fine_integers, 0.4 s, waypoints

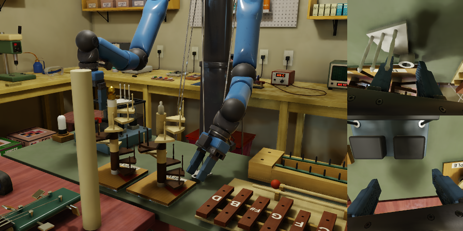R 610 -188 185, 0 0 -100, 0 100 0, 94. L 639 245 28, 51 -30 -80, 50 86 0, 42. Camera 1472 629 461, -84 -47 -26, -49 87 0
60979,-18771,18494,1,-31414,5,9400,63900,24456,2813,6570,24323,-2187,4241

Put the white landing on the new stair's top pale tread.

60984,-18772,18491,1,-31416,4,9400,63903,24463,2817,6558,24326,-2185,1712
